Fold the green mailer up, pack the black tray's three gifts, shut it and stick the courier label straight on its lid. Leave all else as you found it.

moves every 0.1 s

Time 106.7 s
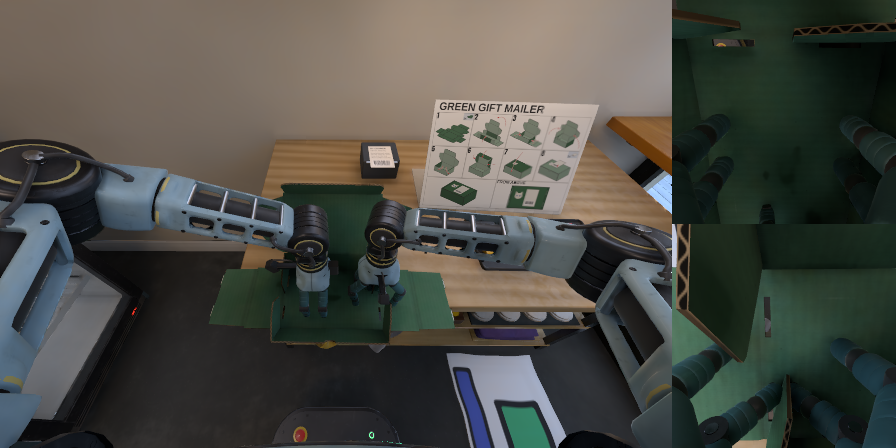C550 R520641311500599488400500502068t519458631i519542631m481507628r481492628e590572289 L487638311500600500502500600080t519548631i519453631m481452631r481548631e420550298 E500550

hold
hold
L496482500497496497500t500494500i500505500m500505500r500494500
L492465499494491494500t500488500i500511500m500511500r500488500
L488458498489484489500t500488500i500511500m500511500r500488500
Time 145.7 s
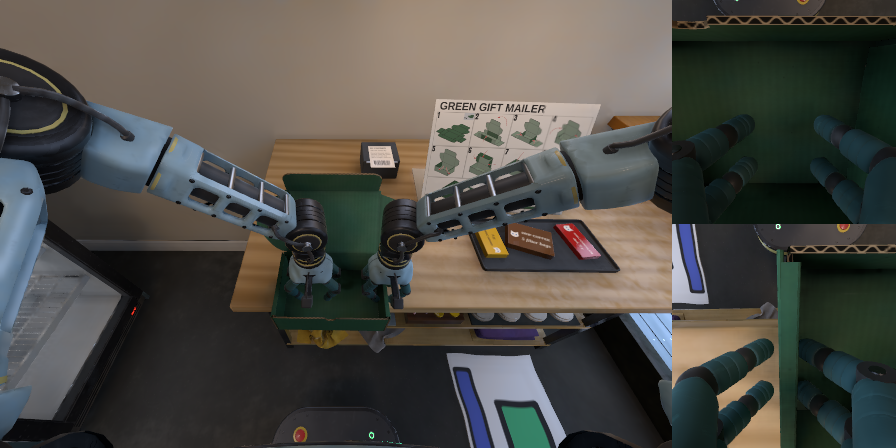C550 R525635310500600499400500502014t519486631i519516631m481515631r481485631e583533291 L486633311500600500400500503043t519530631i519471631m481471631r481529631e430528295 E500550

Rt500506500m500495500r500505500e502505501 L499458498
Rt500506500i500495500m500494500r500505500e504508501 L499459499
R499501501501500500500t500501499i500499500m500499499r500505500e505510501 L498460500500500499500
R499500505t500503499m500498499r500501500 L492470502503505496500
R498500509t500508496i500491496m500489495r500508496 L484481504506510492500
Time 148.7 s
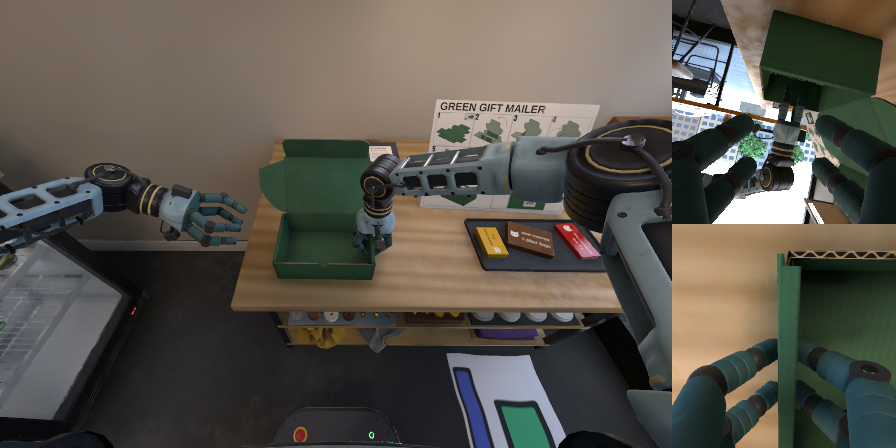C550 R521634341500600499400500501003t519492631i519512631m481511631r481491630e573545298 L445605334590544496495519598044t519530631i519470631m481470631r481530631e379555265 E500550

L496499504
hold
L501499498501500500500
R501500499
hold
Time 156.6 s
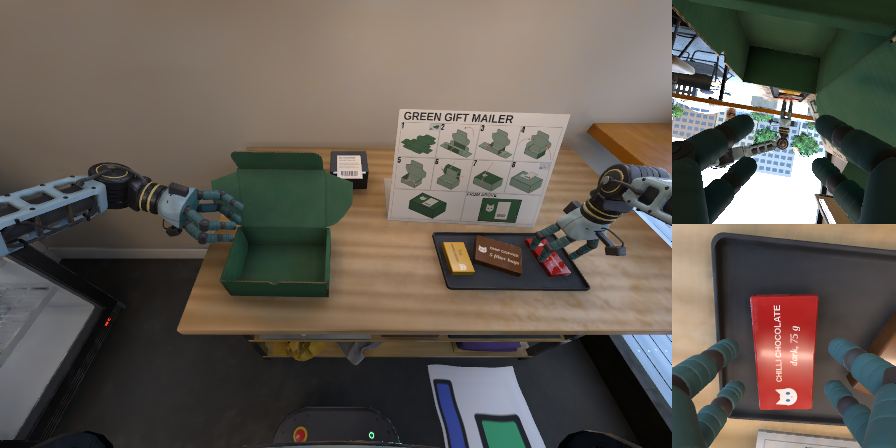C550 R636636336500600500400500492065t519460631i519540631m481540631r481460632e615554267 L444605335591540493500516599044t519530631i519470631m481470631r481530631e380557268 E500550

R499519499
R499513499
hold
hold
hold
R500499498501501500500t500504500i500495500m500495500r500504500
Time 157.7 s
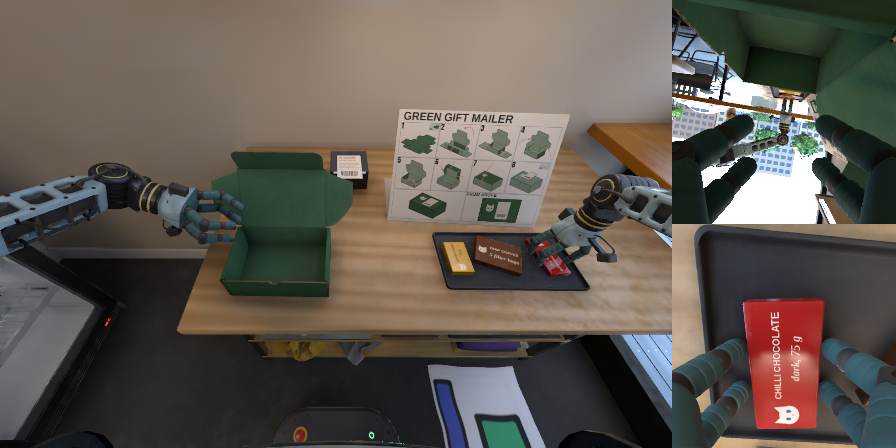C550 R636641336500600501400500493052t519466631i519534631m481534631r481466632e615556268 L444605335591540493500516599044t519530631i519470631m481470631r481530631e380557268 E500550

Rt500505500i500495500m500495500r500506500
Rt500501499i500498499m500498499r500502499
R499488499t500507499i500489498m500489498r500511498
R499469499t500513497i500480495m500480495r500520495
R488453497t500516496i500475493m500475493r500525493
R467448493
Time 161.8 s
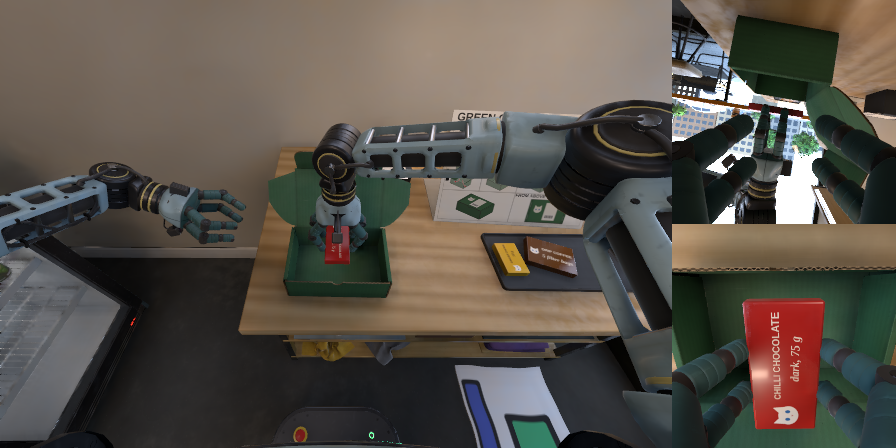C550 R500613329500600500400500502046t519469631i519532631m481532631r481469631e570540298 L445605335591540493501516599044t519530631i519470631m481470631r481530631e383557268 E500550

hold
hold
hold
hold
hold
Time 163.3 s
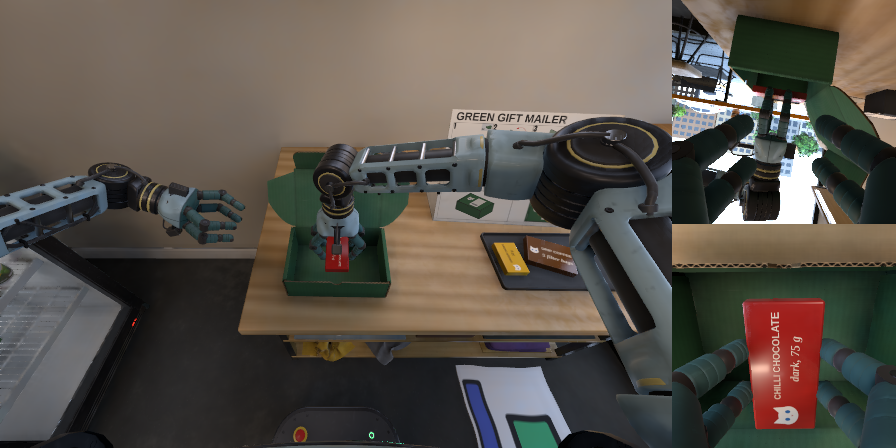C550 R500624330500600500400500502046t519469631i519532631m481532631r481469631e566546299 L444605335591540493500516599044t519530631i519470631m481470631r481530631e381557268 E500550

R501552498
R501542498
R501529498
R501515499
R501506499
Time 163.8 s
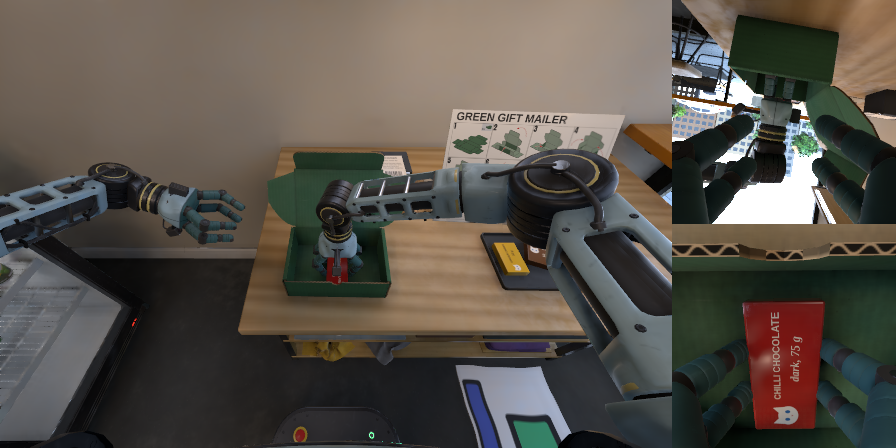C550 R500641330500600500400500502046t519469631i519532631m481532631r481469631e563555299 L444605335591540493500516599044t519530631i519470631m481470631r481530631e381557267 E500550

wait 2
Rt500511498i500481496m500481496r500518496
Rt500504499i500494499m500494499r500506499
Rt500499500i500501500m500501500r500499500
Rt500497500i500503500m500503500r500497500
Rt500495500i500505500m500505500r500495500
Rt500483500i500517500m500517500r500482500
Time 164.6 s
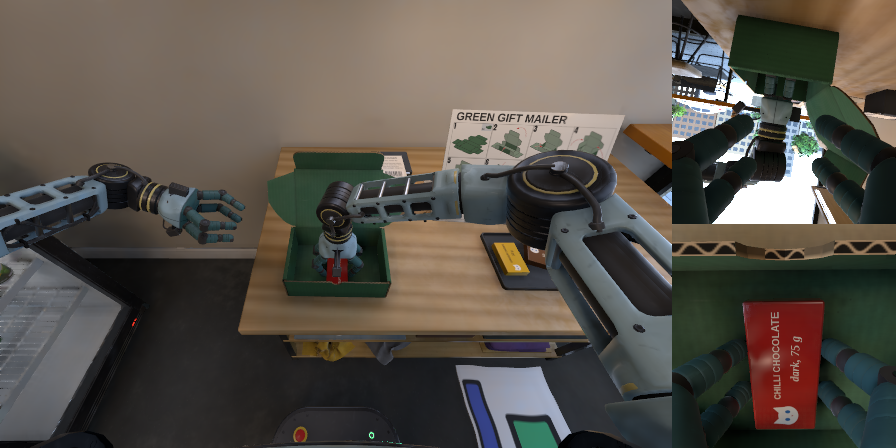C550 R500641330500600501400500502051t519467631i519534631m481534631r481467631e563555300 L444605335591540493500516599044t519530631i519470631m481470631r481530631e381557268 E500550

Rt500477500i500530498m500524499r500469498
Rt500481500i500531497m500519500r500468497
Ri500514499r500482498
Ri500500501r500498500
Rr500506501
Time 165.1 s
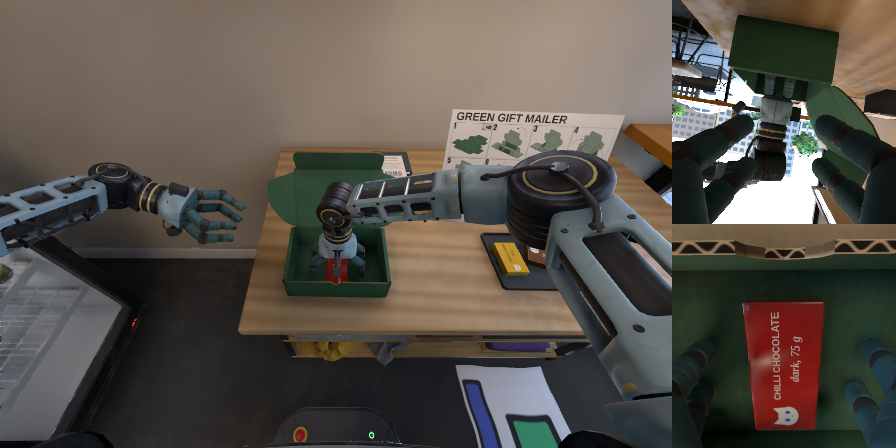C550 R500641330500600500400500502104t519443631i519562630m481557631r481436630e563555300 L444605335591540493500516599044t519530631i519470631m481470631r481530631e381557268 E500550

R501496499i500495501
R501490499r500504501
R502468499
R505445499
R513433499
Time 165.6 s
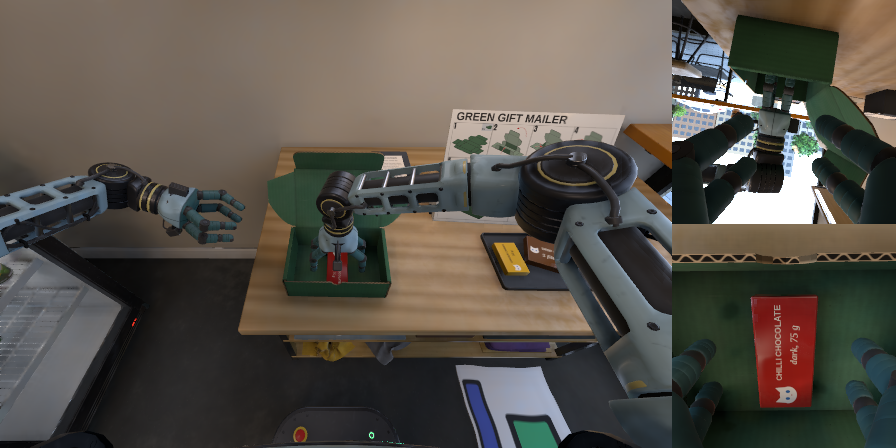C550 R500632330500600501400500502099t519442631i519557631m481558631r481442631e566550299 L444605335591540493500516599044t519530631i519470631m481470631r481530631e381557267 E500550

R525433498499499500500
R543447498499495500500
R559463499499490499500
R572480499499484499500
R578492498499480499500e558497472
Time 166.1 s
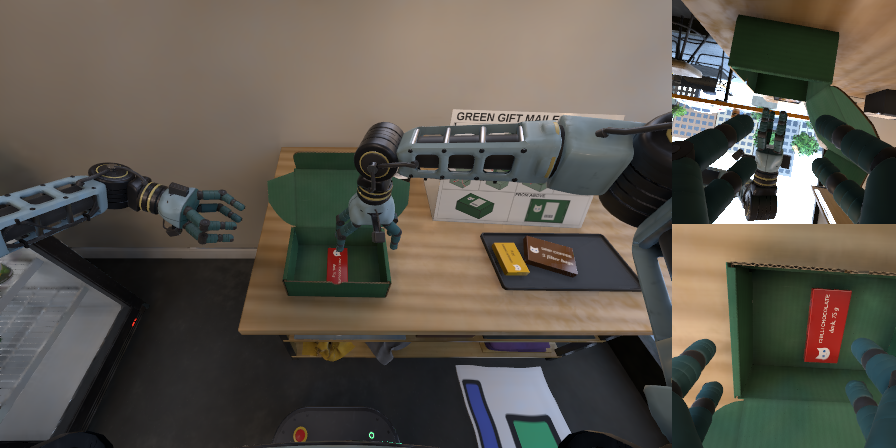C550 R518612330499600501400500493099t519442631i519557631m481558631r481442631e584540293 L444605335591540493500516599044t519530631i519470631m481470631r481530631e381557268 E500550

R581499498499477499500e557501467
R581502498500476499500e553504464
R581503500500478499500e548507462
R581504501500480499500e542510462
R582505502499482499500e536510462
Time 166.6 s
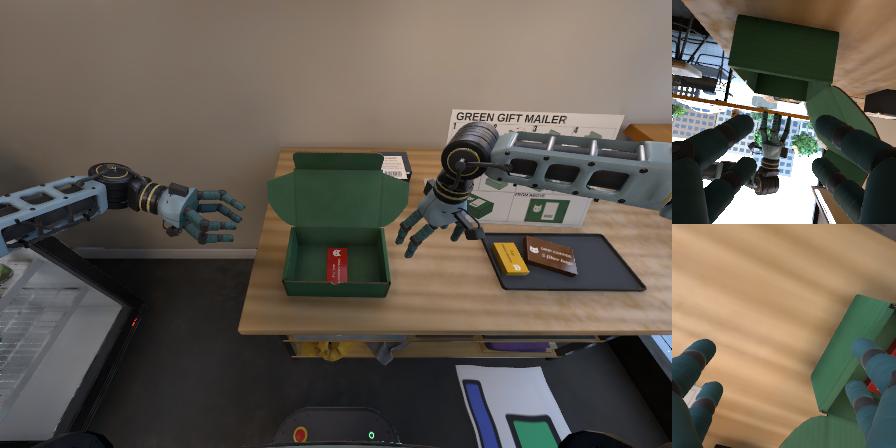C550 R552612330499600501408500461099t519442631i519557631m481558631r481442631e607542277 L444605335591540493500516599044t519530631i519470631m481470631r481530631e380557268 E500550

R582505502499483499500e530510464
R582505503500483499500e525510466
R582505503500483499500e521509468
R581506504500483499500
R581507504500483499500
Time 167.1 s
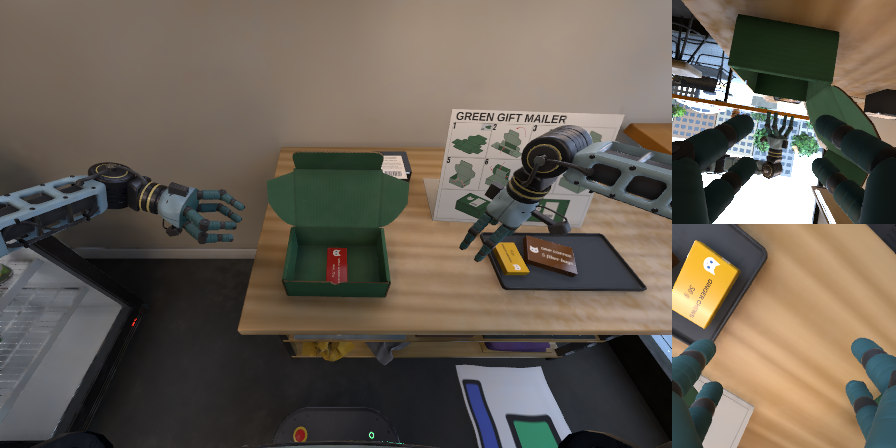C550 R586614331499600500421499439099t519442631i519557631m481558631r481442631e618546262 L444605335591540493500516599044t519530631i519470631m481470631r481530631e380557268 E500550

R581508504500482498500
R582507505500482498500
R581507505500482498500
R581508505501481499500
R580510506501477499500
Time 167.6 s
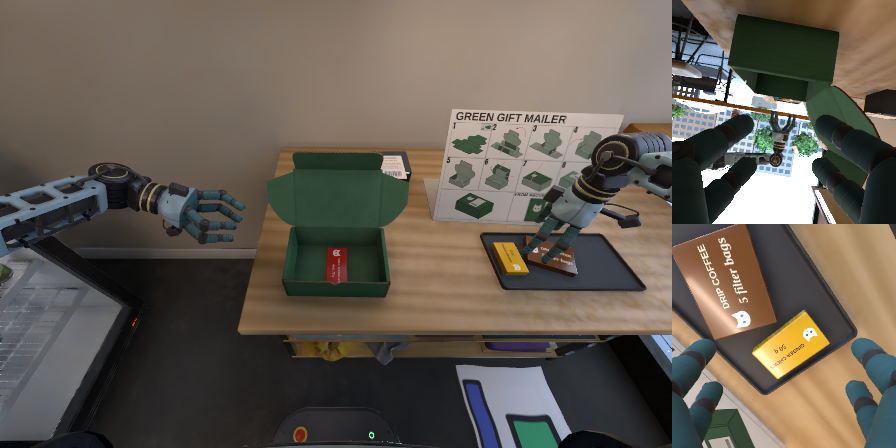C550 R620618334499600499440499420099t519442631i519557631m481558631r481442631e620549258 L444605335591540493500516599044t519530631i519470631m481470631r481530631e380557268 E500550

R576512507501474499500
R554509505501480498500
hold
hold
R502499499
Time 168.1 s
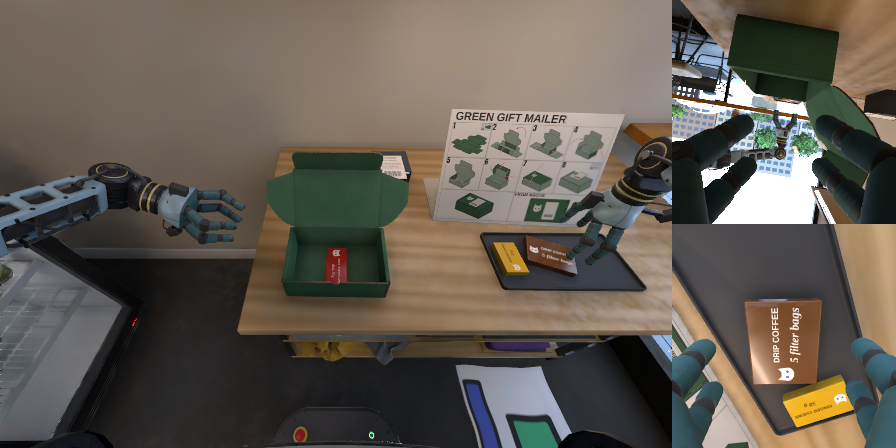C550 R640621336499600500461499408099t519442631i519557631m481558631r481442631e617551264 L444605335591540493500516599044t519530631i519470631m481470631r481530631e380557268 E500550

hold
hold
R501512500500499499500e497501506
R501524499
R501533499
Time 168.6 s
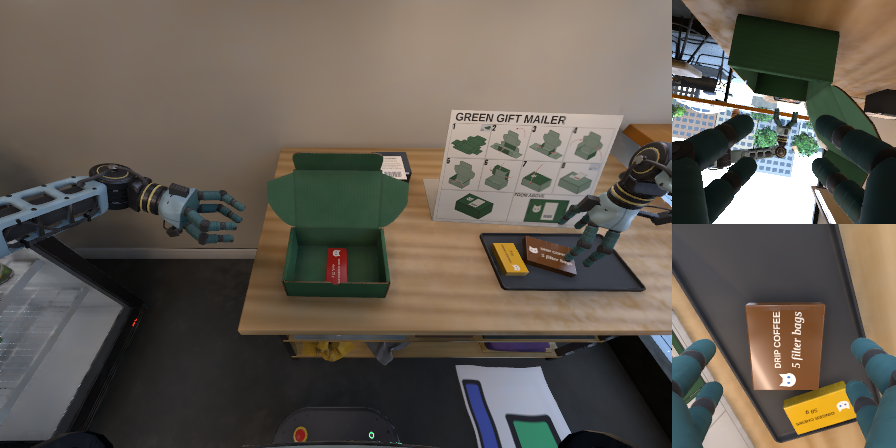C550 R641625336500600500461500408099t519442631i519557631m481558631r481442631e617552265 L444605335591540493500516599044t519530631i519470631m481470631r481530631e380557268 E500550

R501534499
R501530499
R500525499
R500521499
R499519499
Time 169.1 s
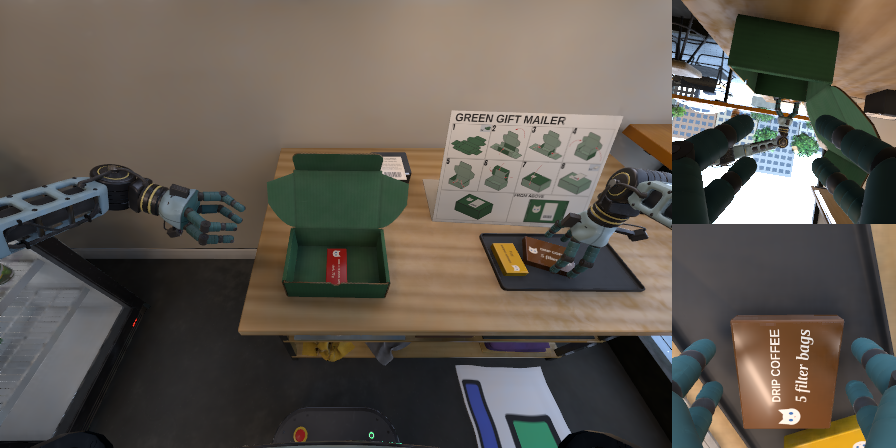C550 R641638336500600500462500408099t519442631i519557631m481558631r481442631e614558268 L444606335591540493500516599044t519530631i519470631m481470631r481530631e380557268 E500550

R499513499
hold
hold
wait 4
R499498499
hold
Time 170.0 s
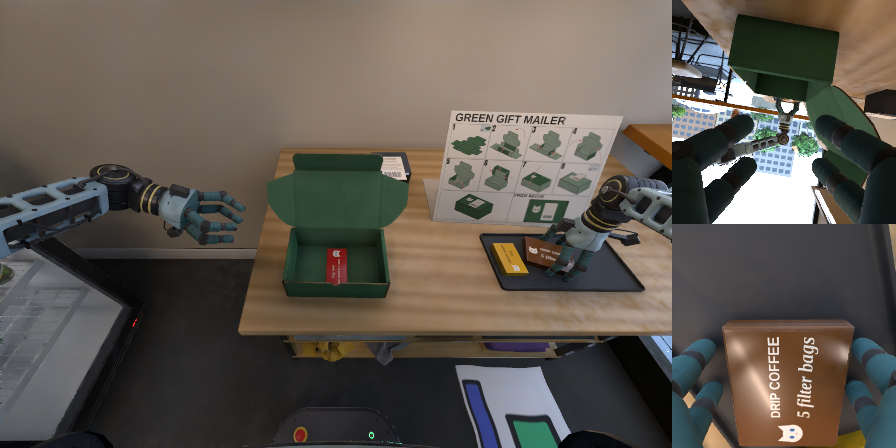C550 R641642336500600500462500408099t519442631i519557631m481558631r481442631e613559269 L444606335591540493500516599044t519530631i519470631m481470631r481530631e380557268 E500550

hold
hold
R499499498t500505500i500495500m500495500r500505500
R499500498
Rt500505500r500505500
Rt500505500i500495500m500495500r500505500
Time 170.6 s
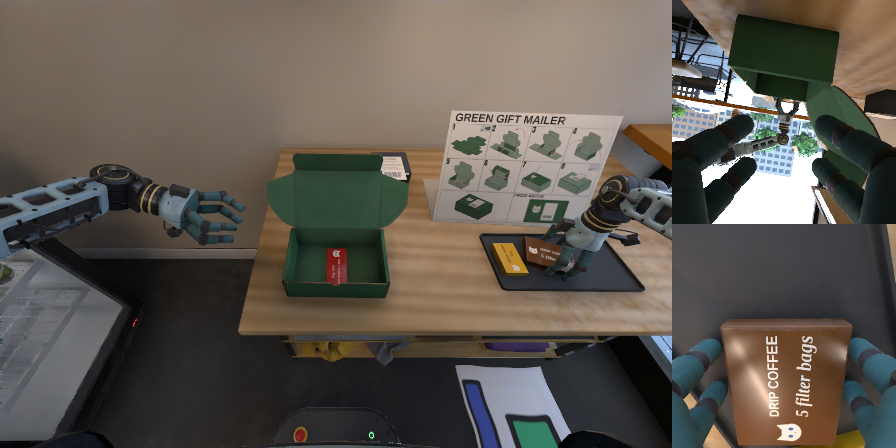C550 R641642336500600500462500408090t519447631i519553631m481554631r481447631e614559269 L444606335591540493500516599044t519530631i519470631m481470631r481530631e380557268 E500550

Rt500505500i500495500m500495500r500505500
Rt500505500i500495500m500495500r500505500
Rt500505500i500495500m500495500r500505500
Rt500501500i500501500m500501500r500505500
R499488498t500506501i500491501m500491501r500509501
R499468498t500513500i500480500m500481500r500518500
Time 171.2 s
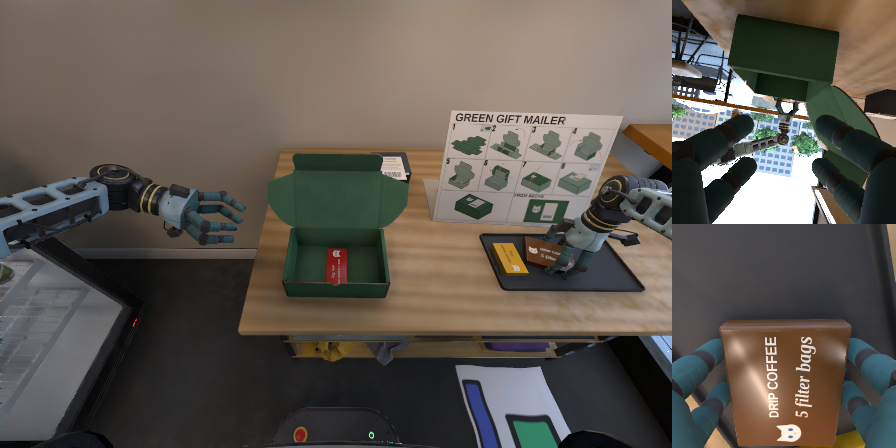C550 R641641336500600500462500408082t519452631i519550631m481550631r481452631e614559269 L444606335591540493500516599044t519530631i519470631m481470631r481530631e380557268 E500550

R490451497500505500500t500518500i500471499m500471499r500525499
R473443494500513500500
R453448492500519500500m500474498
R437461491500521501500i500474498
R427475491499520501500e504489488
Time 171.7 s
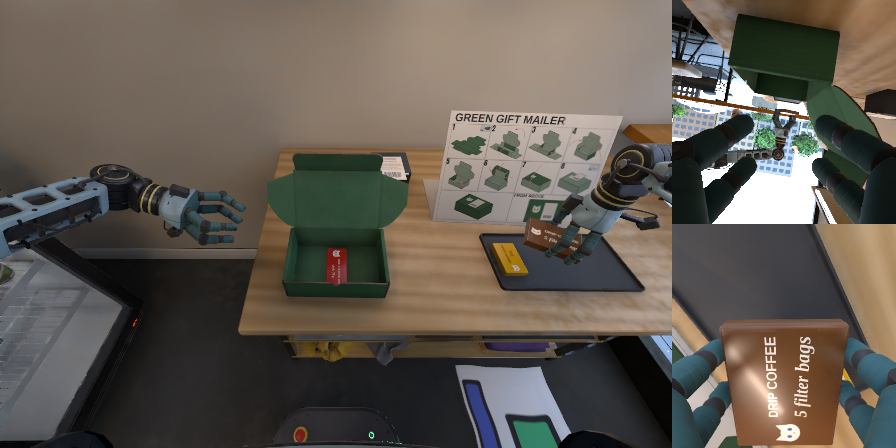C550 R631622335501600501448501414078t519454631i519548631m481548631r481454631e620551259 L444605335591540493500516599044t519530631i519470631m481470631r481530631e380557268 E500550

R422485491499519501500e500491499
R419489491499519501500
R418491491499519501500
R417492491499518501500
R417493492499518502500
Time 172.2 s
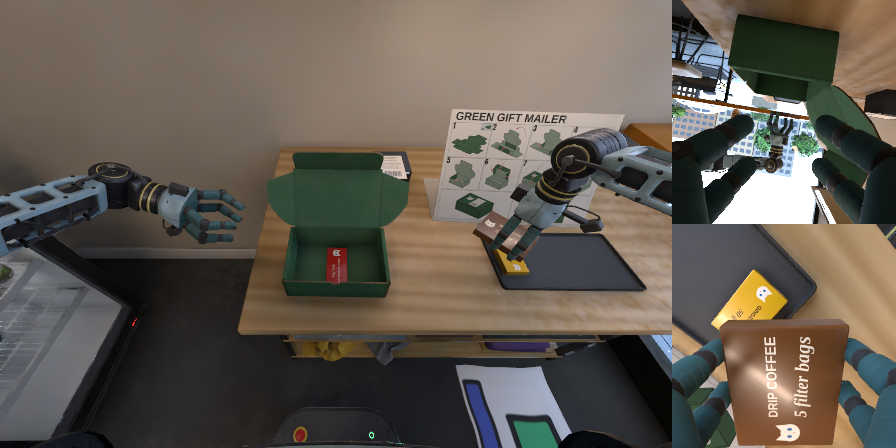C550 R594615332502600501424502435078t519454631i519547631m481547631r481454631e619547260 L444605335591540493500516599044t519530631i519470631m481470631r481530631e380557268 E500550

R417494493499518502500e482489530
R417494493499518502500
R418494493500517501500
R418495493500517501500
R418496493500517501500
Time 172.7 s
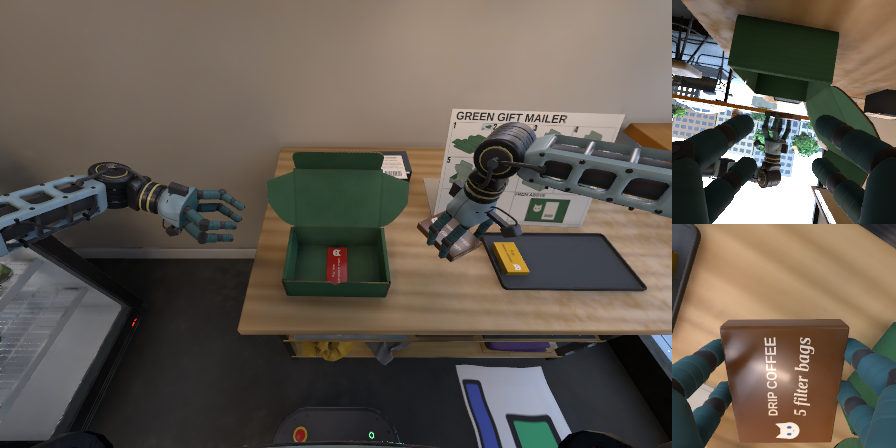C550 R560612330501600500410501456078t519454631i519547631m481547631r481453631e610542274 L444604335591540493500516599044t519530631i519470631m481470631r481530631e380557268 E500550

R417497493500518501500e457490540
R417498492500520501500e451491539
R417499491500522502500e445493537
R418499491500522502500
R418500491500523502500
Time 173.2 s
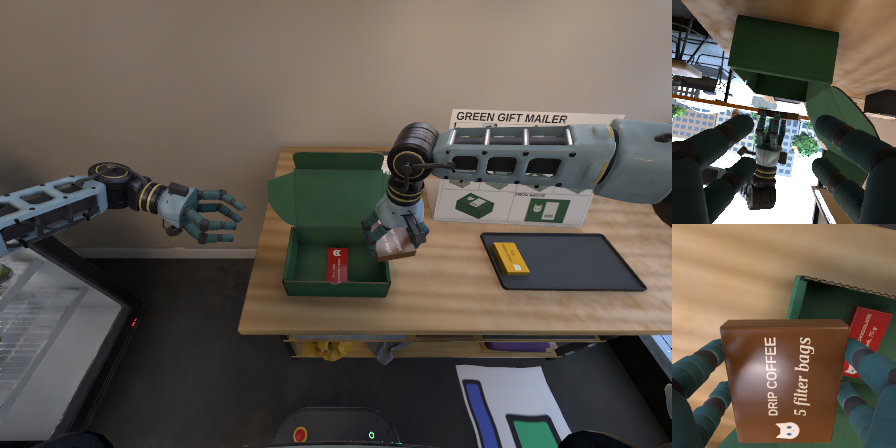C550 R525612328501600500401501484078t519454631i519547631m481547631r481453631e589538290 L444605335591540493500516599044t519530631i519470631m481470631r481530631e380557268 E500550

R424507492500519501500
R436521494500512501500
R454534496
R475541497
R490544498
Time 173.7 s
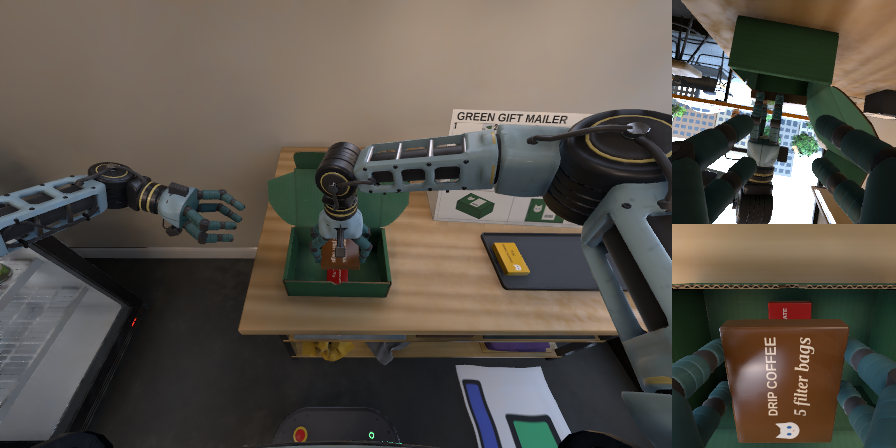C550 R501621326501600499400501502078t519454631i519547631m481547631r481453631e568543298 L444605335591540493500516599044t519530631i519470631m481470631r481530631e381557267 E500550

R498546498
R500541498
R501532498
R501520499
R501510499
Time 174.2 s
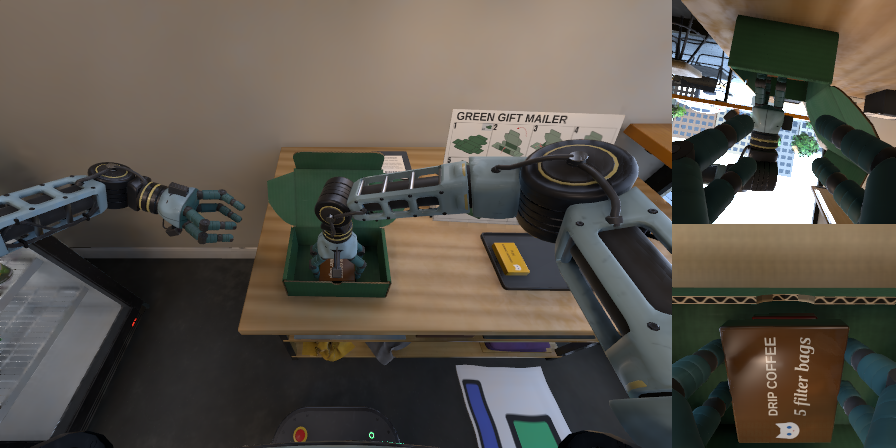C550 R500637326501600499400501502078t519454631i519547631m481547631r481453631e565552299 L444605335591540493500516599044t519530631i519470631m481470631r481530631e381557267 E500550

hold
hold
R501501499
hold
R501499499500500500500
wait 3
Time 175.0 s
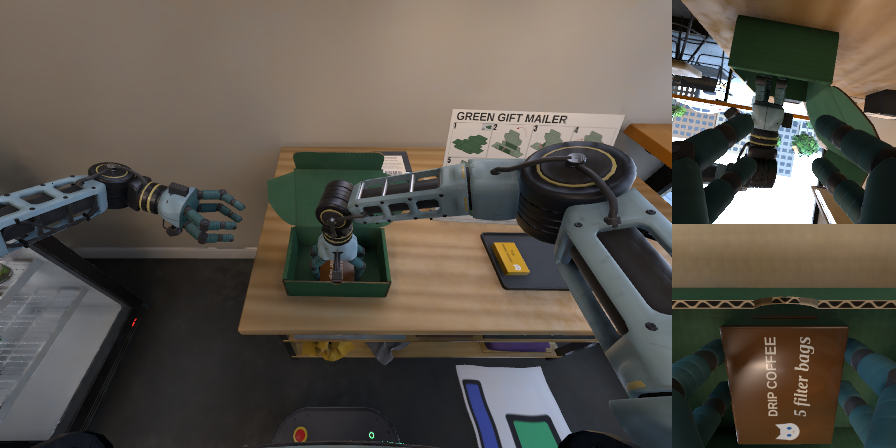C550 R500637326500600501400500502078t519454631i519547631m481547631r481453631e565552299 L444605335591540493500516599044t519530631i519470631m481470631r481530631e381557268 E500550

R501500499t500514499i500478499m500479499r500521499
Rt500506500i500491500m500491500r500509500
Rt500499500i500501500m500501500r500499500
Rt500497500i500503500m500503500r500497500
Rt500496500i500504500m500504500r500496500
Rt500488500i500513500m500512500r500487500
Rt500488500
Rt500492500i500507500m500507500r500492500
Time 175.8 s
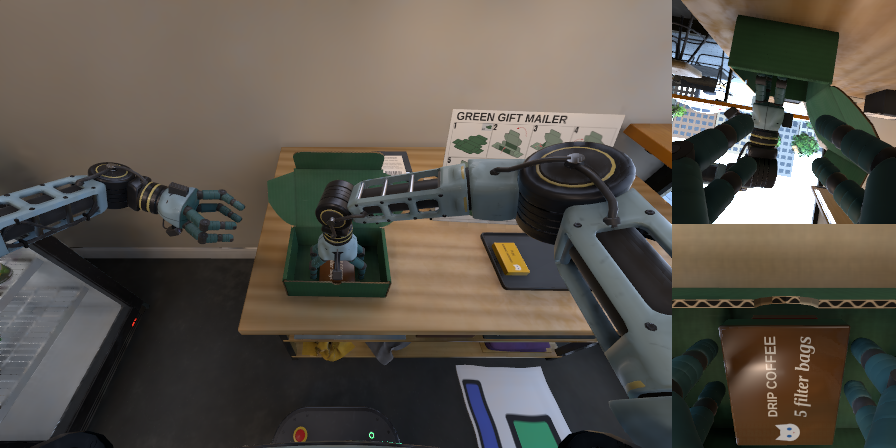C550 R500637326500600500400500501102t519441631i519560631m481559631r481442631e565552299 L444605335591540493500516599044t519530631i519470631m481470631r481530631e381557268 E500550

Ri500501500
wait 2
R501498499
R501494499
R502474499499501500500
R504450499
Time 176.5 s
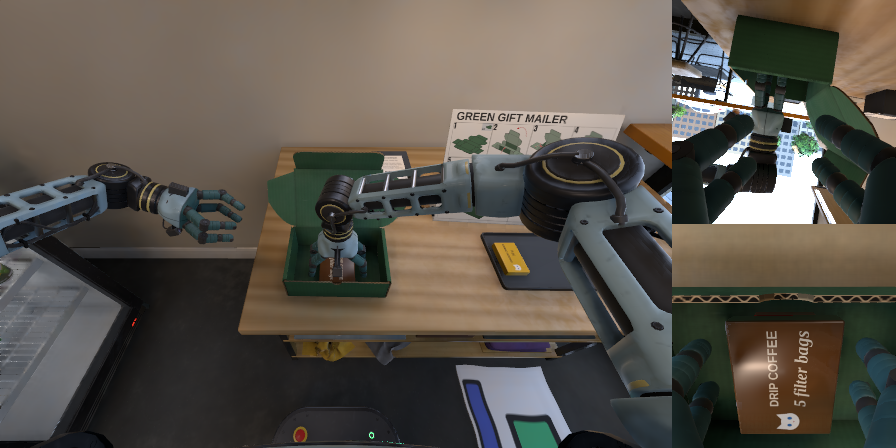C550 R500633326500600500400500502106t519439631i519561631m481561631r481439631e566551299 L444605335591540493500516599044t519530631i519470631m481470631r481530631e381557267 E500550

R515437499
R529436499500499500500
R548452500500493500500
R564469502500485500500
R574486504499476500500
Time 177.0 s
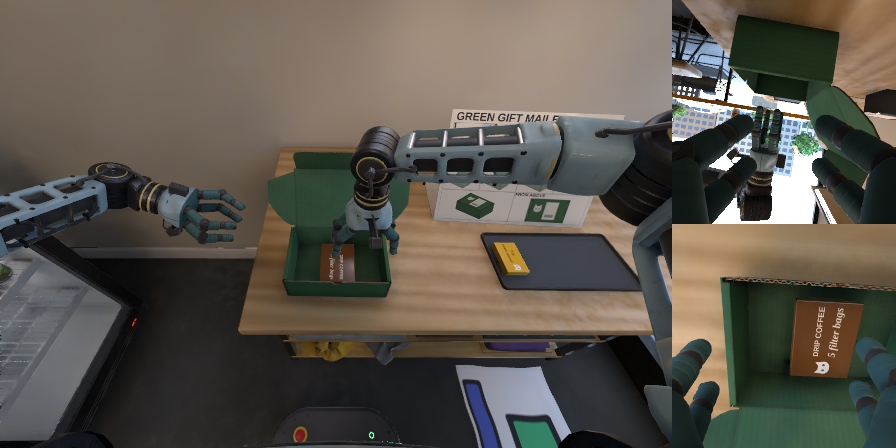C550 R517612327499600501400500492106t519439631i519561631m481561631r481439631e581539294 L444605335591540493500516599044t519530631i519470631m481470631r481530631e381557268 E500550

R579496505499471499500
R580501506499467499500
R580503506500466499500e548506466
R580505506500464499500e543508465
R581507505500463499500e538508464
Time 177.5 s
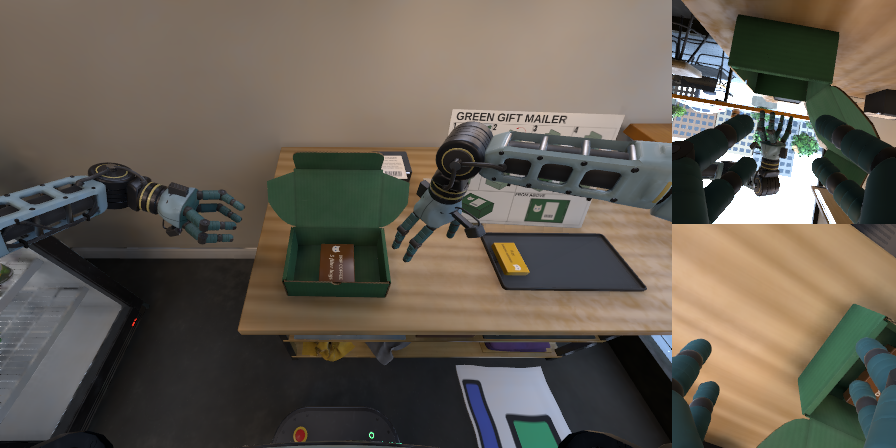C550 R550612330499600500416499446106t519439631i519561631m481561631r481439631e604542280 L444605335591540493500516599044t519530631i519470631m481470631r481530631e380557268 E500550

R581508505500463499500
R581509506500464499500
R580509506500466499500
R580509506500468499500
R580509506501469499500
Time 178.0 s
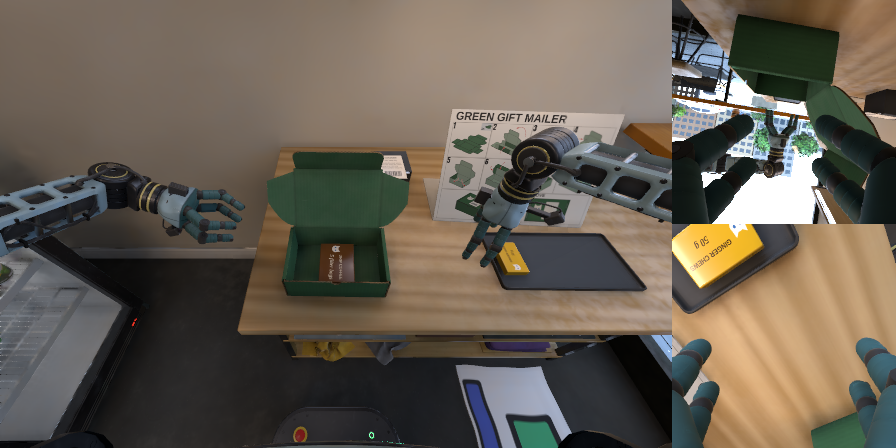C550 R583616332499600500453499412106t519439631i519561631m481561631r481439631e616546266 L444604335591540493500516599044t519530631i519470631m481470631r481530631e380557268 E500550

R580510506501469498500
R573511506501467498500e506505489
R563512506500465498500e502504496
R543510505500473499500e499502502
R523506502501484499500
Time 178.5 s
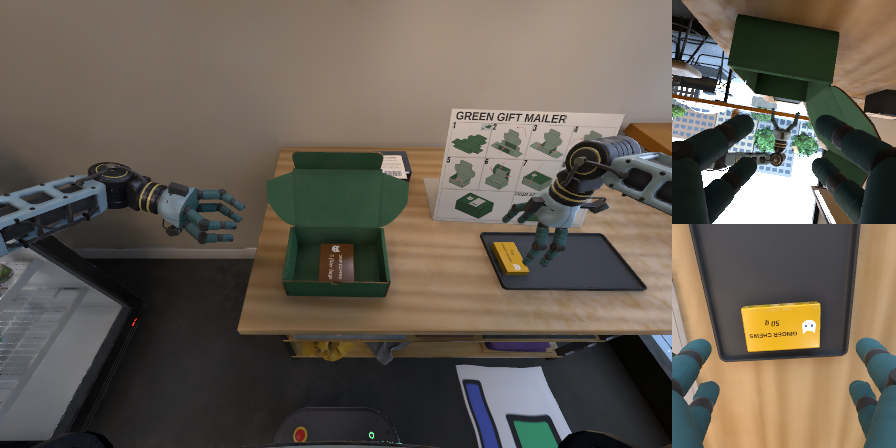C550 R609620335499600499496499400106t519439631i519561631m481561631r481439631e619549261 L444604335591540493500516599044t519530631i519470631m481470631r481530631e380556268 E500550

hold
hold
hold
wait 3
R500500500
hold
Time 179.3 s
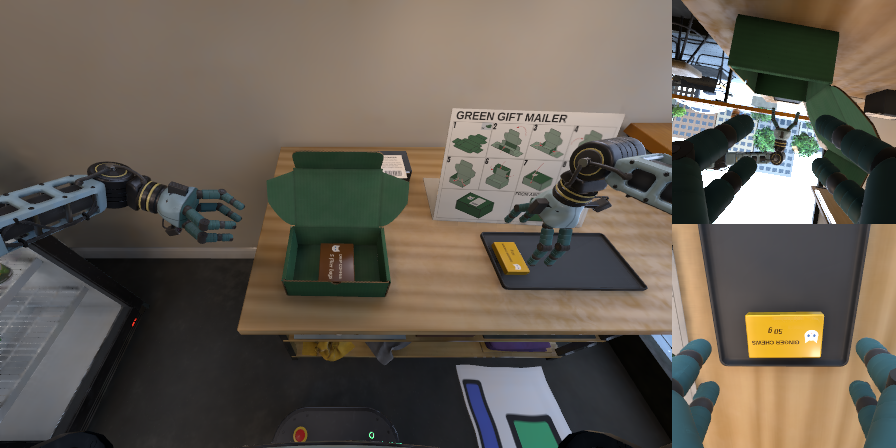C550 R611620335500600500499500400106t519439631i519561631m481561631r481439631e619549260 L444604335591540493500516599044t519530631i519470631m481470631r481530631e380556268 E500550

hold
hold
R500512499
R500524499
R501532499499500500500
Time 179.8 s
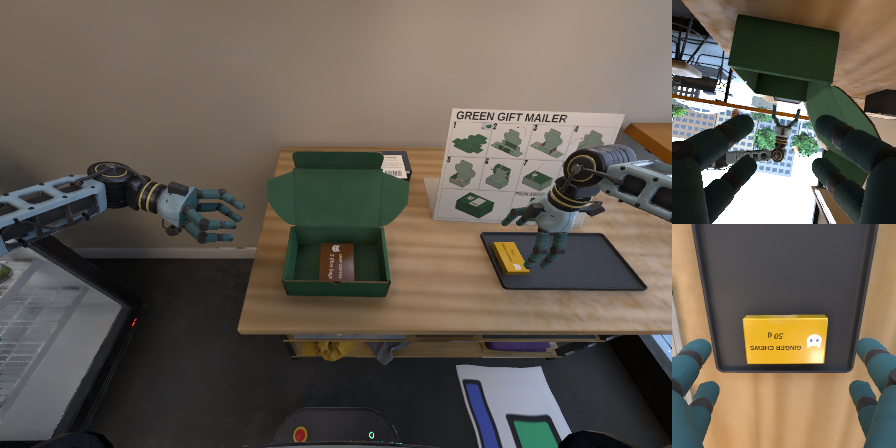C550 R611626336500600500499500400106t519439631i519561631m481561631r481439631e619550261 L444604335591540493500516599044t519530631i519470631m481470631r481530631e380556268 E500550

R501533499
R501530499
R500525499
R500521499
R500519499
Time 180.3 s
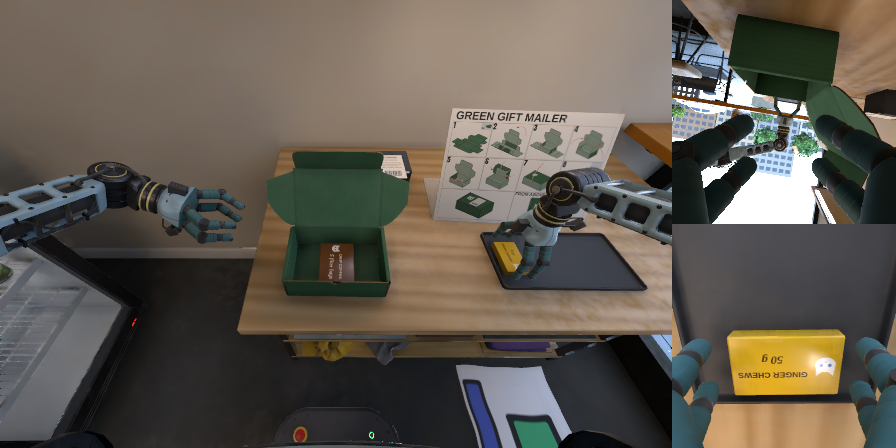C550 R611637336500600499499499400106t519439631i519561631m481561631r481439631e617553265 L444604335591540493500516599044t519530631i519470631m481470631r481530631e380556268 E500550

R500513499
hold
hold
hold
hold
R500500499501500500500t500505500i500496500m500495500r500504500
